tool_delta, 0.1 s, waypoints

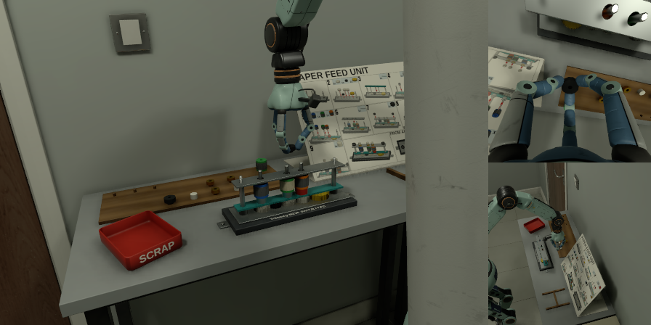R 93 245 788, 1 100 -1, -100 1 -2, 22, tips 0 -19 146, 17 10 146, -16 9 146. Base. Camera 357, -2 34 94, 100 7 0

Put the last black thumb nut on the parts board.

R484515517499499509486t500511495i483491491m516491491 B501500500
